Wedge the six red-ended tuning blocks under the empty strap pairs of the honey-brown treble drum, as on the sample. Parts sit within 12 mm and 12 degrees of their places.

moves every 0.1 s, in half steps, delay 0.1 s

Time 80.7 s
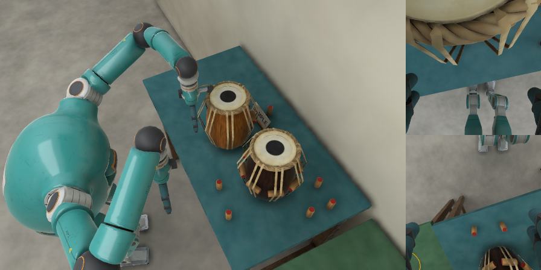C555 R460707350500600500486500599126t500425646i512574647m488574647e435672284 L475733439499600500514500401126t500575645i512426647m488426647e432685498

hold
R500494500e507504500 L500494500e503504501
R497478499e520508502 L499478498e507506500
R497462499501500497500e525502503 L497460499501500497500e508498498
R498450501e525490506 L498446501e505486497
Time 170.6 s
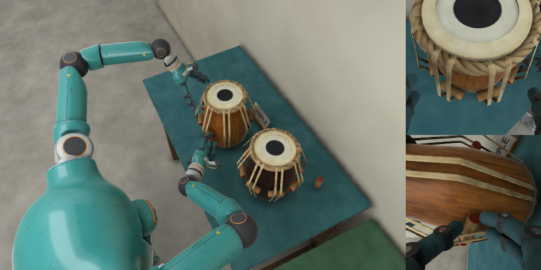C555 R492755421535517592520595475025t500477645i512517645m488523647e513709317 L479727460552584484471500404126t500575646i512426647m488426647e378676449

R497486403502490496500i500510501e545480435 L477468470500464500500
R512488389504484495500e553474414 L482476459500456500500
R525490384504480495500e555472394 L490486452498452501500
R532494380504478495500e548472379 L500496446498450501500
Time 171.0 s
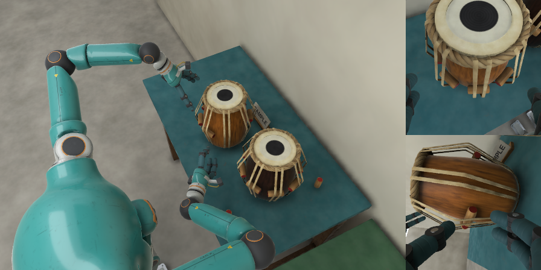C555 R493753399527515595525595479042t500469645i512528646m488530647e522705303 L474721453554584500499500400126t500575646i512426647m488426647e369671446

R538494383505480492500e538468371 L509504445498450501500
R549498388504480491500e525468368 L516510450499452498500
R561506392503482486500e513466368 L523518460499456498500
R571510398501484483500e501466375 L527524472499464498500
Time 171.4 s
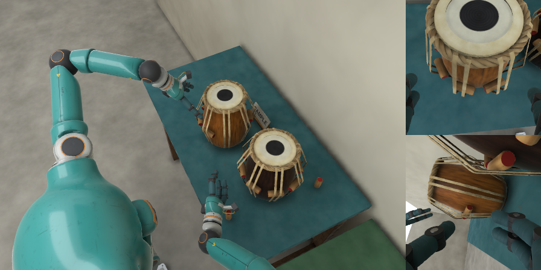C555 R503752371512511599535593486043t500469645i512529646m488530647e531697269 L477723442551584520537500407126t500575646i512426647m488426647e375672448

R581510406500488481500e491466390 L528530485500476500500
R586514414498490478500e487468410 L523538500
R594514424498492473500e483480419 L522538510
R600518434496496470500e483492433 L519538512e521510504
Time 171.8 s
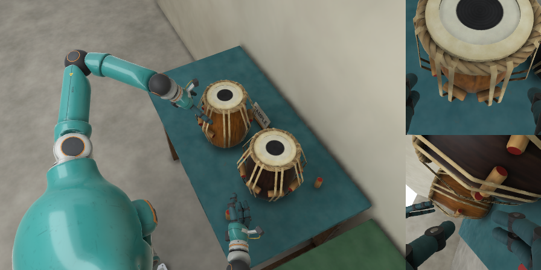C555 R519754354506510599548587488043t500469645i512529646m488530647e529691253 L482729441548584526547501412126t500575646i512426647m488426647e383674450

R607520444492500465500e488492461 L520534509
R612518457490502461500 L518528510
R614520475488502458500 L514526508
R615518493486504455500 L509518506
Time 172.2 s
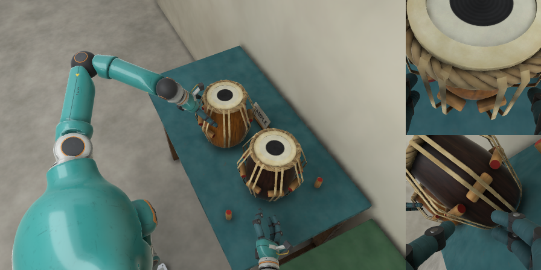C555 R545759343510515598572567483043t500469645i512529646m488530647e527689243 L486737443548584526546500411126t500575646i512426647m488426647e388677451

R617516511482504452500e511502538 L505510504
R614514526480504449500e515504554
R605510541478502448500e514508557 L500500500
R592510554476502449500e512514561
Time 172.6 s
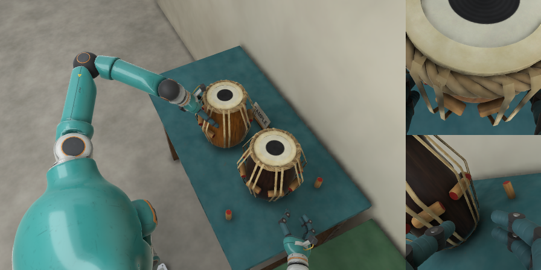C555 R567761346517522596589538475043t500469645i512529646m488530647e529690250 L487738443548584526547500412126t500575646i512426647m488426647e389678451

R578508567473500448500
R566502581473498448500
R554504584472498451500
R544502579476498456500
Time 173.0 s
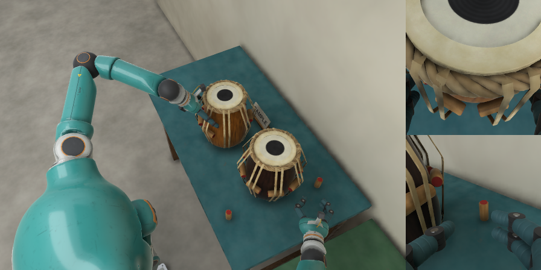C555 R583763361527532591596498473043t500469645i512529646m488530647e531693265 L487738443548584526547500411126t500575646i512426647m488426647e389678451

R534502563479498466500
R525500545485500476500
R516500526491500485500
hold
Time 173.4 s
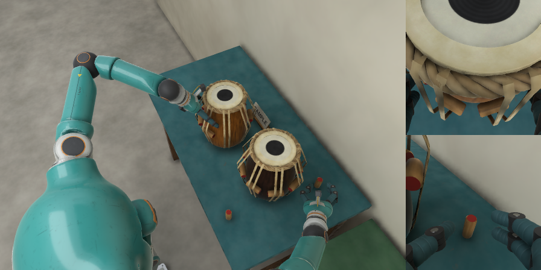C555 R590763373534537586593472476043t500469645i512529646m488530647e530696278 L487738443548584526547500411126t500575646i512426647m488426647e389678451

R501500502
hold
hold
R503506505
R505512511
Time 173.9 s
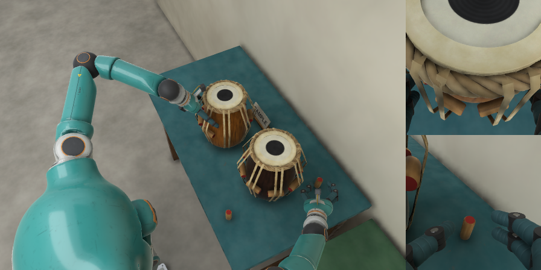C555 R590763373534538586593470476043t500469645i512529646m488530647e530696279 L487738443548584526547500411126t500575646i512426647m488426647e388678451

R506520522
R511526529
R511530533
R513530532
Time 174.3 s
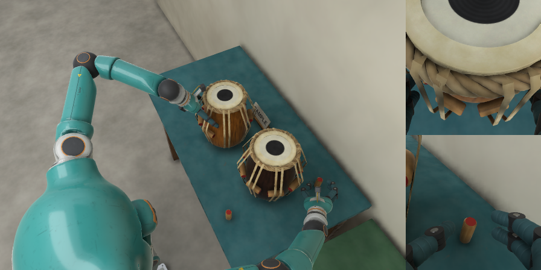C555 R592767378534538586593471476043t500469645i512529646m488530647e529701286 L487738443548584526547500412126t500575646i512426647m488426647e388678451

R511526529
R508522525
R506514517502502499500
R504508510
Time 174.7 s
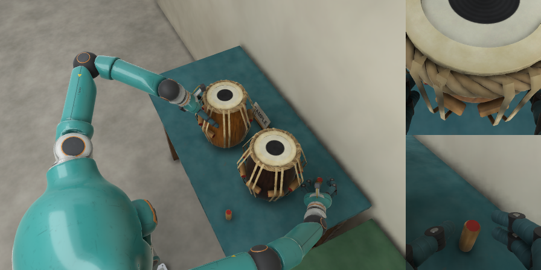C555 R594772384534538586593471477043t500469645i512529646m488530647e524710296 L487738443548584526547500411126t500575646i512426647m488426647e389678451

R504504502
hold
hold
hold
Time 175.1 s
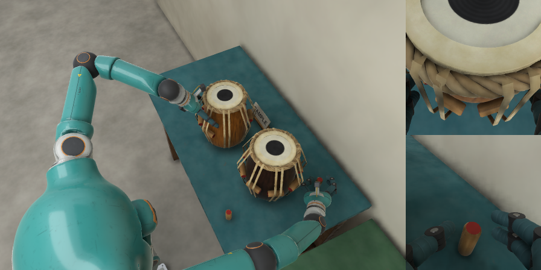C555 R594774385534537586592471476043t500469645i512529646m488530647e523712298 L487738443548584526547500411126t500575646i512426647m488426647e388678451

R499500503t500508500i500492500m500491500 L500502500500498500500t500492500i500509500m500508500
Rt500512500i500489500m500488500 L500504500t500488500i500512500m500512500
R499502503t500512500i500489500m500487500 L501504502i500512500
Rt500503500i500499500m500498500 L501504502t500491499i500511499m500510499
Rt500508498i500494499m500493498 Lt500493500i500511500m500510500
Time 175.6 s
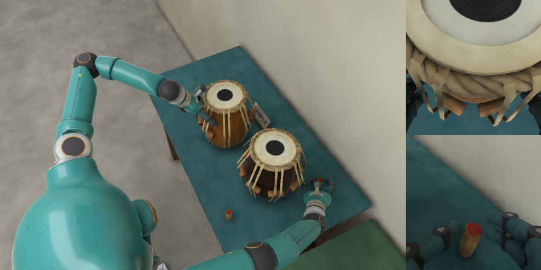C555 R594774386534537586592470476024t500479645i512520646m488520647e523713298 L487738444548584526547500412110t500565646i512437647m488437647e389678451

Rt500503500i500497500m500496500 L500502500t500494500i500511500m500511500
Rt500504500i500496500 Lt500494500i500505500m500498500
R500498500t500501500i500500501m500499500 Lt500493500i500505500m500496500
R500490500t500511495i500493497m500491496 L501500497t500499500m500505500
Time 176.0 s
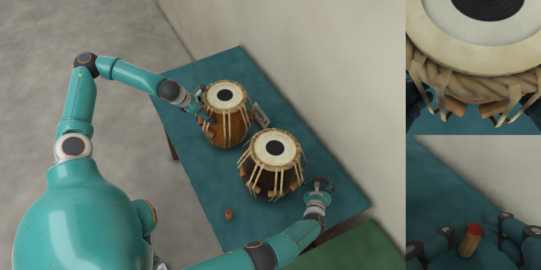C555 R594774386534537586592470476017t500482646i512516646m488518647e523713298 L487739444548584526547500412094t500556646i512448647m488442647e389678451

R500480496501500502500t500520491i500486495m500484493 Lt500490501i500513500m500516501
R499466479502502508500t500519491i500487494m500483493 L499500503500504500500t500479500i500523499m500525500
R497462460506506517500t500516493i500491497m500481493 L498500504500508500500t500473499i500525498m500525500
R494462433513510529500t500513495i500497499e530444416 L495500508499514498500t500472498i500527497m500526499
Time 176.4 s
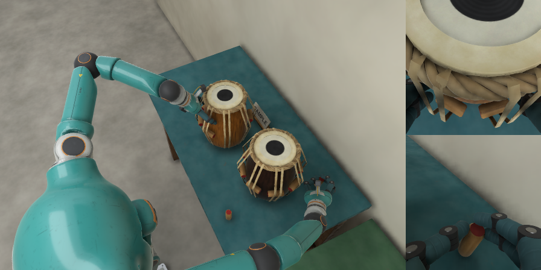C555 R594770384534537586593473475008t500488643i512506642m488520647e525707295 L487739444548584526547501412090t500555646i512450646m488444646e389678451

R490470410517512539500t500510496i500500501m500482494 L496500512497520499500t500471498
R487472395520514544500t500509497i500502501m500483494 L494500518498528501500m500526499
R485478392520514549500t500507498i500503502m500484495 L495500522499534498500t500473498i500528497
R471484396520514551500t500506498i500504502m500485495 L497500523499536498500
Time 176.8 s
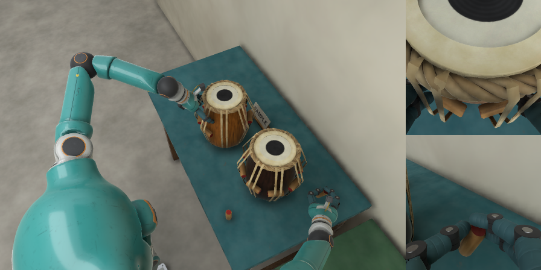C555 R593763366533536587594501465007t500488644i512504642m488520647e531696275 L486739446550584520536501407088t500552645i512449646m488445646e385678451

R452482407519512550500t500505498i500504502m500487496 L499500522497538499500
R429484422517510546500t500504498i500504501m500489496 L501500521497540499500
R409486436516508544500t500502499i500504501m500490497 L501500521499542498500i500531498
R397486446514508543500i500504501e476466419 L503500520499542498500
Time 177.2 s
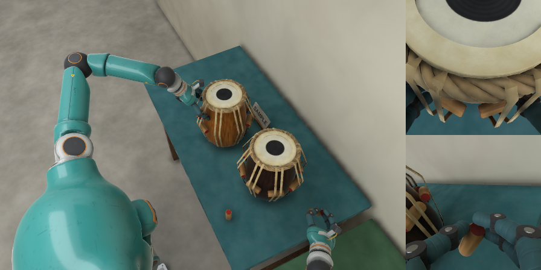C555 R583759346529535589582539459010t500486645i512508644m488519647e529687255 L485739451553585509515501401088t500551645i512448645m488444646e381677450

R390486455514506543500t500504499i500502501m500489497e473476421 L503498517497542499500
R387486473513504541500t500507498i500499500m500488496e472492428 L506498517497540499500
R386490495510502539500t500509497i500498499m500488496e479500450 L505500516499538498500
R388486520509502534500i500497499m500488496e489498478 L506500513499536498500
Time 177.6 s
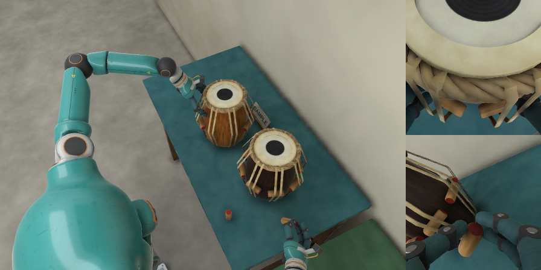C555 R560756336523533591563567460013t500484645i512511645m488518647e524683237 L486739455553584495490501401088t500551645i512448646m488444646e381678450

R388490538508502533500t500508497i500499500e501504502 L505500509497530499500
R389490552509502530500t500507497m500489496e512508523 L503500505497524499500
R392492561510502527500t500506498i500501501m500490497e521510546 L503500501498520501500
R398490572510506524500t500505498i500502500e528512569 L502500499
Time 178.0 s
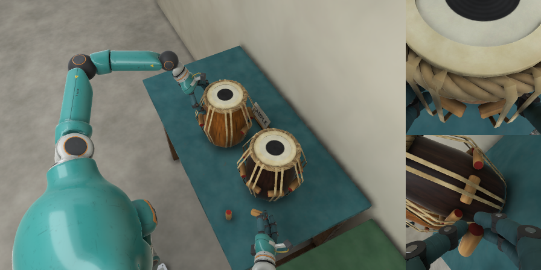C555 R533754345517531593542584464011t500485645i512509644m488518647e525683239 L487739458553584486473501404088t500551645i512448646m488444646e384680451

R407490578509510523500i500502500m500491497e530518592
R411492585509514518500t500504498e529530616
R417492591510518513500m500490497e523538634
R425492595511524510500t500506498i500499500m500489496e509550649
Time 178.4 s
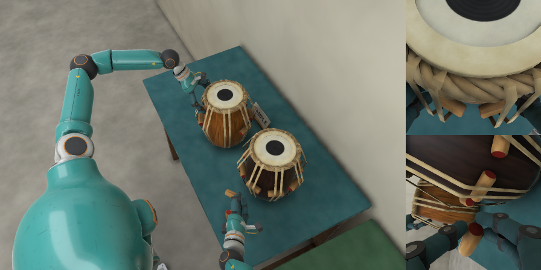C555 R516752360520528594528590468013t500485645i512511645m488518647e530687255 L487739459552584485470501405087t500551645i512448646m488444646e384681451

R431492601509526506500t500509497i500498500m500488496e493560657
R435492605508530502500t500510496i500497499m500487495e473566662
R438492606509532499500e451568661
R444490600511532498500t500508497m500488496e437560642
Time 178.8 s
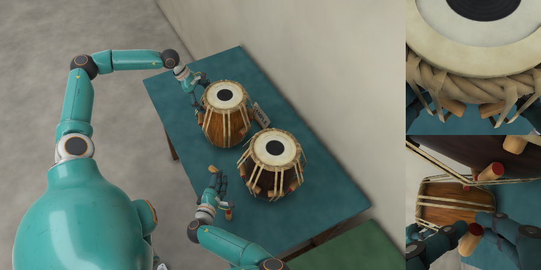C555 R501750382536523590518594470012t500485645i512510644m488518647e529699288 L487739459552584484469501405087t500551645i512448646m488444646e384681451

R450494587509528499500i500500501m500489496
R463494565506522499500t500507498i500501501
R476496541503514498500
R488498519t500506498m500489497
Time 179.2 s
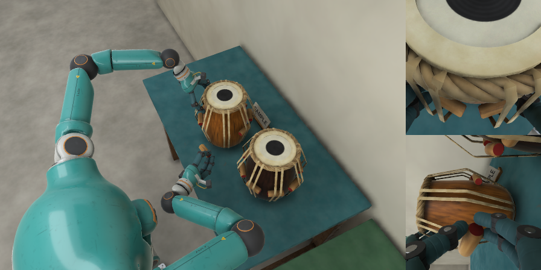C555 R491748401554517582513595472011t500485645i512509645m488518647e515710313 L487739459552584484469501405087t500551645i512448646m488444646e384681451

Ri500501500m500490497
Rt500505498i500502500m500491497
Rt500504498
Rt500503499i500502501
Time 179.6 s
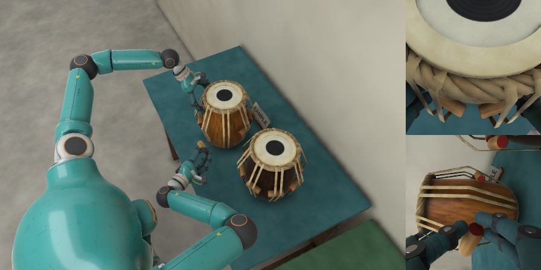C555 R489748403556516581513595472012t500485645i512510645m488518647e513711316 L487739459552584484469501405087t500551645i512449646m488444646e384681451

Rt500504499
R503500501t500507498i500499500m500489497
R504500500t500508497
hold
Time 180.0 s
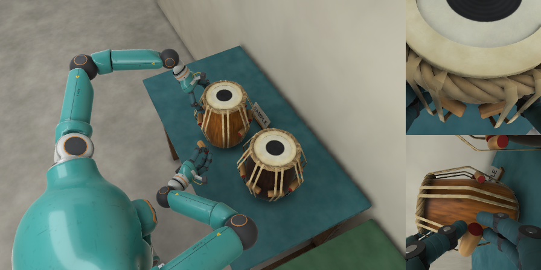C555 R489748403556516581513595472013t500484646i512511645m488518647e513711316 L486739459552584484469501405087t500551645i512449646m488444646e384681451

Rt500506498m500491497
Rt500505499i500501500
Rt500504499m500491497
R503500501500502500500t500504499i500502501m500492498 L505498497t500487500i500516500m500514501
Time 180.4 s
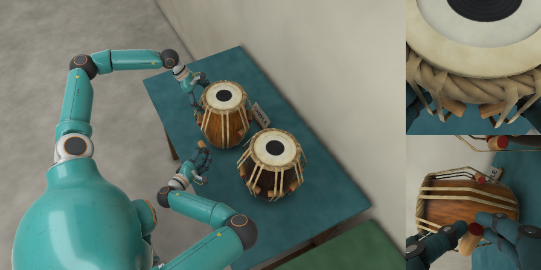C555 R489748403556516581513595473013t500484646i512510645m488518647e513711316 L486739458551584484468501405087t500551645i512449646m488444646e384681451

R506500506500504500500t500503499i500502501m500493498 L505498497t500499500i500500501m500500501
R512500512501508502500 Lt500501500i500498500m500499500
R518500517501510502500i500502500m500494498 Lt500502500i500497500m500498500
R519500519500510500500t500502499m500495498 Lt500503501i500497500m500497500
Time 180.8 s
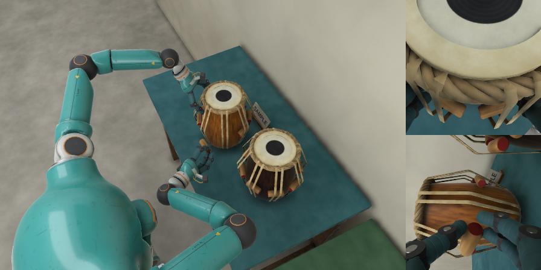C555 R491748405560516579511596472014t500484646i512512646m488518647e512711317 L486739458551584483468501405093t500554645i512446646m488441646e384681451

R514500515500508500500i500502500 Lt500508501i500491500m500493500
R508500509t500503499i500501500m500494498 Lt500519500i500482500m500486500
Rt500506498i500498500m500492498 Lt500520499i500480499m500491501
Rt500509497i500496499m500491497 L498500501t500512500i500488500m500492500
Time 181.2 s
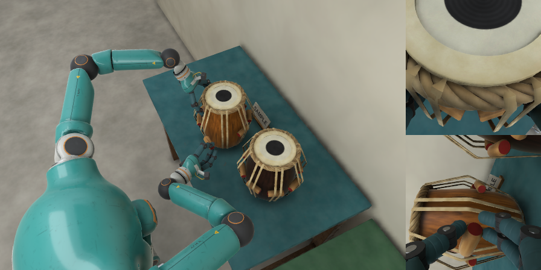C555 R494748407563516576510596472015t500483646i512514646m488517647e510712319 L487739458551584482468500405118t500567646i512432646m488431646e385681451

Rm500490497 Lt500504500i500497501
R500500500m500491497 Li500502501
Rt500506498i500499500 Li500502501
R501500502t500504499i500502501m500493498
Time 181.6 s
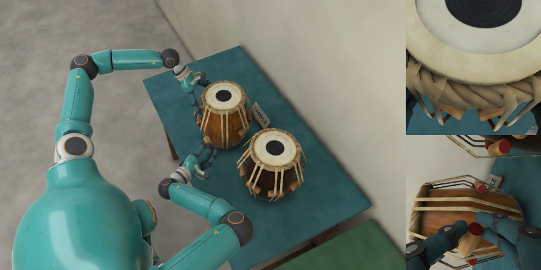C555 R494748407563516576510596472012t500485646i512510645m488518647e510712319 L487739458551584483468500405126t500575645i512425646m488426646e385681451

R505500509497500499500t500503499
R510500517t500502499i500503501m500494498
R514500527499498498500
R516500534497494499500t500502499i500502500m500495498
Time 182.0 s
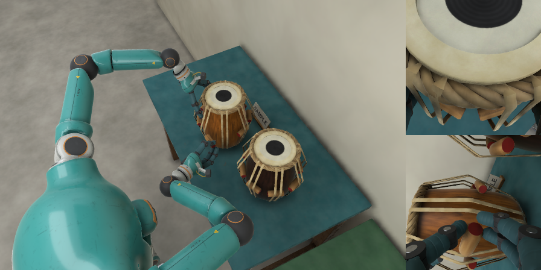C555 R495748410563517576510595471014t500483646i512512646m488518647e510712319 L487739458551584483468500405126t500575645i512426647m488426646e385681451

R513500537497490499500t500503499
R508502535499486498500t500505498i500499500m500493498
R500502531500480500500t500508497i500497499m500492497
R496500528500476500500t500509497i500496499m500491497
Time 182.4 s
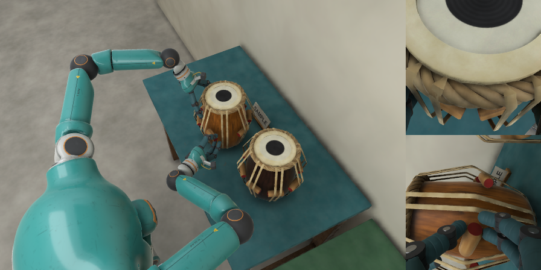C555 R497749418557517581513595471015t500483646i512513646m488517647e510710320 L487739458551584483468500405126t500575645i512426647m488426646e385681451

R492498526500476500500m500490497
R490500522500480500500
R489500521500484500500t500506498m500491497
R488502519500486500500t500505498i500501500
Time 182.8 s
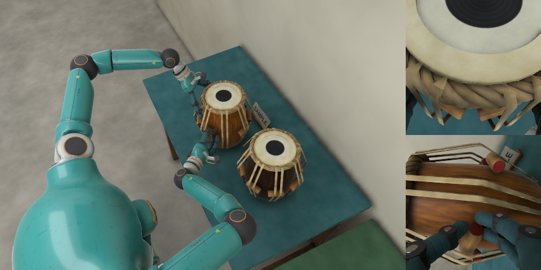C555 R496748424543517589518595473012t500485645i512510645m488518647e512708319 L487739458551584483468500405126t500575645i512426647m488426646e385681451

R491506515500490500500t500504499m500492498
R494512509t500503499i500502501
R498518504
R501524502i500502501m500493498
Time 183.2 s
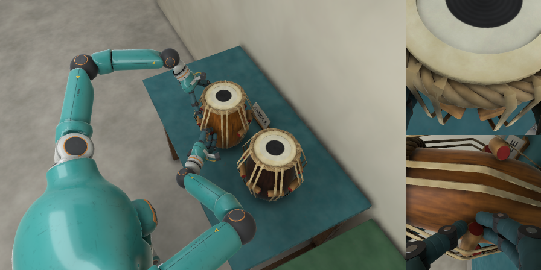C555 R494750426538517591519595474013t500484646i512511645m488518647e512708319 L487739458551584483468500405126t500575645i512426647m488426646e385681451

R501526502t500503499e495512503
R501524502m500494498e495510503
R500516500i500501500
R500510500t500503499i500501500
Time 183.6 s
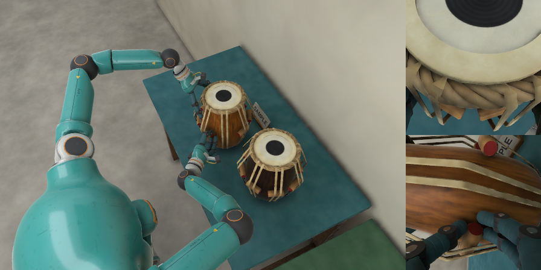C555 R494755427538517591519595474014t500484646i512513646m488518647e510711320 L487739458551584483468500405126t500575645i512426647m488426646e385681451

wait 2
Rt500504499m500493498
Ri500499500
Rm500494499
R502500499t500501500i500499500m500498500 L495492503
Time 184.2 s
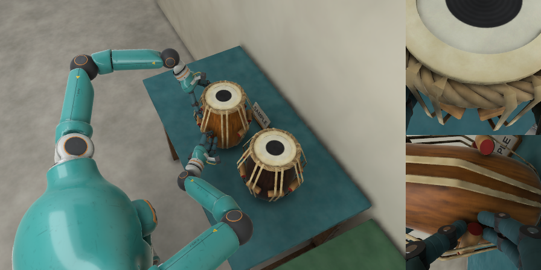C555 R494756427538517591519595474015t500483646i512513646m488518647e510712320 L487739458551584483468500405126t500575645i512426647m488426646e385681451

R501500497t500499500i500501500m500501500 L489482505
R495500491t500498500i500503500m500502500 L481468507
R491500485t500496499i500505500m500504499 L474458507
R481496469t500496499i500506500m500504499 L468450505500496500500
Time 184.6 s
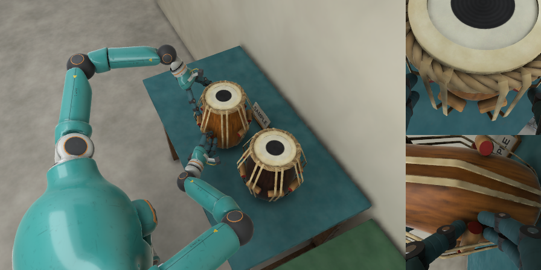C555 R493756425538517591519595474018t500482646i512514646m488519648e510712319 L484734459551584483468500405126t500575645i512426647m488426646e382679451

R476492454500498500500t500488499i500513500m500511499 L468450501500492500500
R476486437500490496500t500489500i500513501m500509500 L468456489500482500500
R482482429498482489500 L468464475499470498500
R492478425498472485500 L473474463499460498500
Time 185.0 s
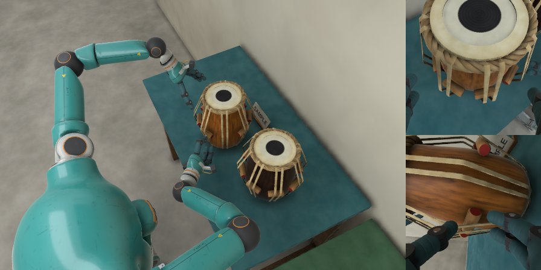C555 R489754415534517593523594475039t500471645i512526646m488528647e514711315 L477724458553584488478500402126t500575645i512426647m488426646e375674448

R498478424495462480500t500499500i500502500e550436429 L481482453500454500500
R508480425493454474500e548426421 L494494448498452501500
R512484427496452470500e541430414 L503502447498452501500
R514490428497452469500 L513510448498452501500
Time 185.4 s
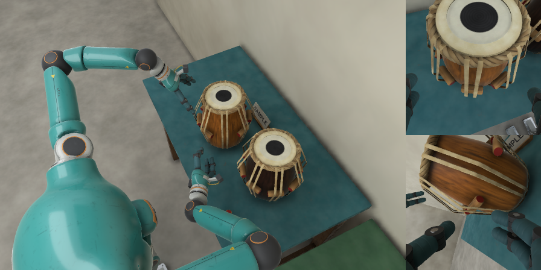C555 R488750399509517598544587481043t500469646i512529647m488530647e524698300 L473721449554584506511500401126t500575645i512426647m488426646e367670445

R514490428500454465500 L521512454499454498500
R516498427502456461500 L524522467499462498500
R516502427504460460500e511474418 L526526482499472498500e553512514
R519508427505466455500 L525534494498484501500
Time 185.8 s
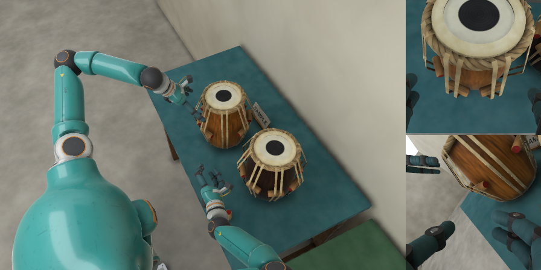C555 R490748383482518597570572499043t500469645i512529647m488530647e530689280 L477725440550584522540500408126t500575645i512426647m488426646e375672448

R519512427507468451500 L524538504
R519518427509474450500 L521538511500498500500
R522522428511478449500 L518536510
R525524430510484447500e494498436 L518530510
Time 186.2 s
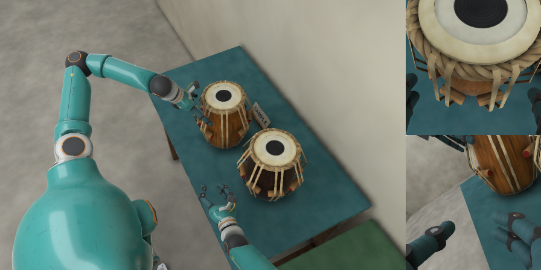C555 R494751367469523592589542519043t500469645i512529647m488530647e531685266 L482732441549584525545500411126t500575645i512426647m488426646e383676450

R532528434509488445500e491502433 L516526507
R536530436506492445500e488500439 L510520505
R537532442503494444500 L508514505
R537530449503498447500
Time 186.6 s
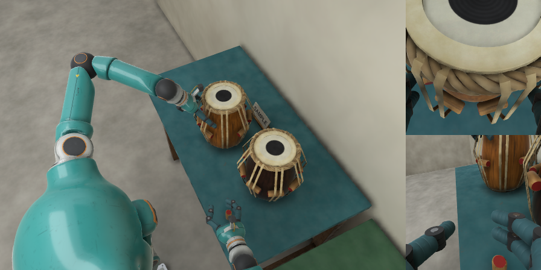C555 R502758351475532591596497528043t500469645i512529647m488530647e528684249 L486738443549584525545500411126t500575645i512426647m488426646e386679451

R535528457501500455500
R528520469501500467500
R518512480500500477500 L500500500
R508506490500500488500
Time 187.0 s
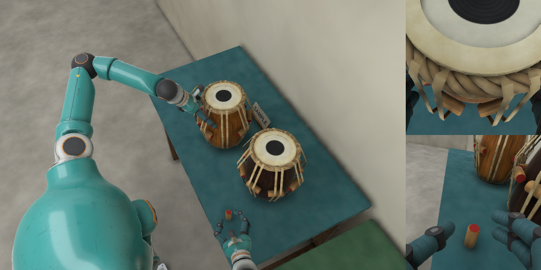C555 R508763344483537591592473528043t500469645i512529647m488530647e526686242 L486738443549584525545500411126t500575645i512426647m488426646e387679451

hold
R500500500500500500500
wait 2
R500506504
R500512512
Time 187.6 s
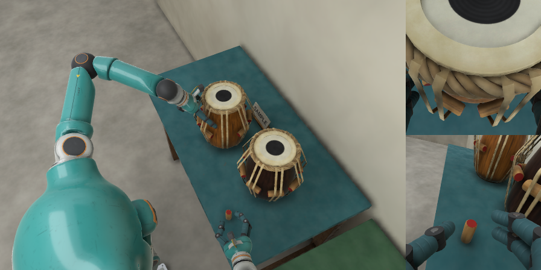C555 R509763343484538591591470528043t500469645i512529647m488530647e525686240 L486738443549584525545500411126t500575645i512426647m488426646e387679451

R498520520
R498526527e512526535
R497532530e514526538
R497532530
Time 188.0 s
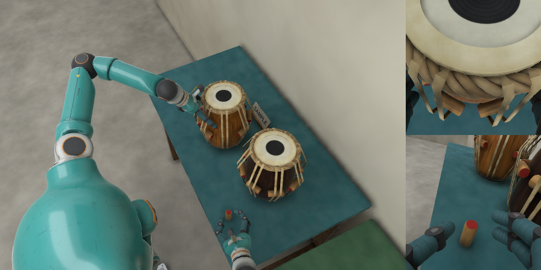C555 R509768348484537591591470528043t500469645i512529647m488530647e527690245 L486738443549584525545500411126t500575645i512426647m488426646e387679451

R496526528
R497520523
R498514515
R498508508
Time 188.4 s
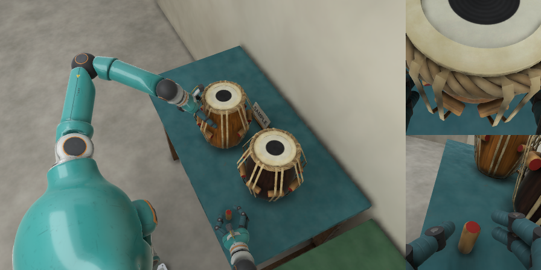C555 R508774353484538591591470528043t500469645i512529647m488530647e529696252 L486738443549584525545500411126t500575645i512426647m488426646e387679451

R498504504
hold
R500500500
hold
Rt500504500i500496500m500495500 Lt500496500i500505500m500505500
R501502502t500512500i500488500m500487500 L500502500t500488500i500512500m500513500
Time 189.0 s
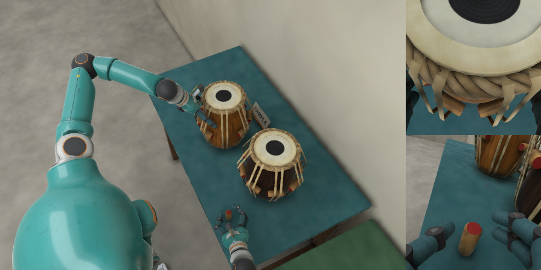C555 R508774354485538591591470528043t500469645i512529647m488530647e529697253 L486738443549584525545500411126t500575645i512426647m488426646e387679451

Rt500512500i500488500 Lt500488500i500512500
R499502503t500512500i500488500m500489500 L501504502t500490500i500511500m500512500
Rt500507498i500494498m500493498 Lt500493500i500511500m500512500
Rt500503500i500497500m500496500 L500502500t500494500i500511500m500500501
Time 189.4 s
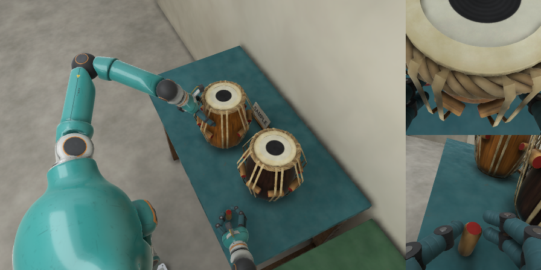C555 R508775354485538591591470528020t500481646i512518647m488518647e529697253 L486738443549584525545500411107t500563646i512439647m488439646e387679451

Rt500506497i500496498m500493497 Lt500494500i500510500m500498501
Rt500513495i500492497m500488496 Lt500494499i500504499m500497500
Rt500517493i500488496m500484494 Lt500493500i500499500
R500490500t500515494i500491497m500485494 Lt500499500i500503500m500503500
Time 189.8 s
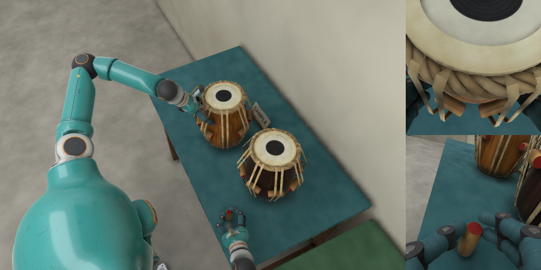C555 R508775354485538591591470528014t500484645i512512645m488517647e529697253 L486739443549584525545500411095t500555646i512448647m488439647e387679451

R498480501501502502500t500513495m500483494 L501500502500502500500t500490502i500514501m500512502
R494468506502506508500t500510496i500499500m500485495 L499500503500504500500t500479500i500524499m500522502
R487464513505510516500t500507497i500503501m500486495 L499500506500508500500t500474499i500526499m500523502
R480466521510516527500t500505498i500504502m500488496 L497500511500516500500t500472497i500527497m500524500
